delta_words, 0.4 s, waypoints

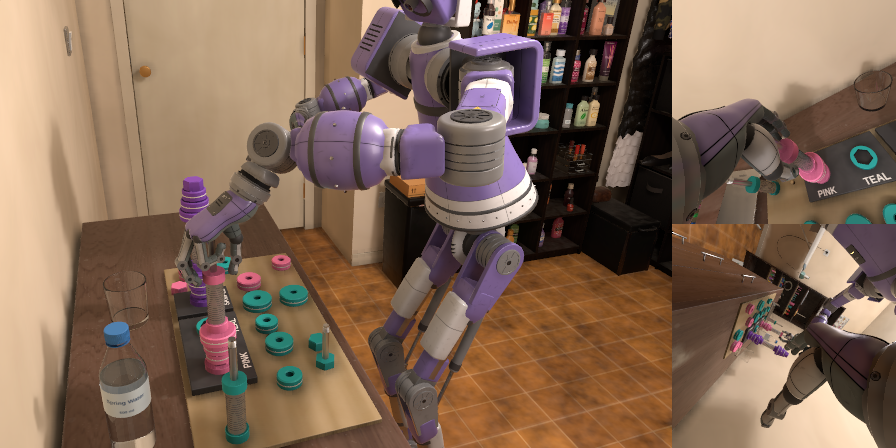R -161 473 1515, -80 15 -59, 59 0 -81, 96, tips 15 -12 123, 21 106 124, 4 106 125, -13 107 122. L -183 467 814, 1 100 0, 88 -1 48, 46, tips 15 -16 125, 24 -77 126, 6 -77 126, -10 -40 65. Base. Camera 677, 1 42 91, 100 -3 0

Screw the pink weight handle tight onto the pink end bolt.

R right 0t500500500r500500500 L left 1 near 1 ccw 49 close 1t500500500i500500500m500500500r500500500
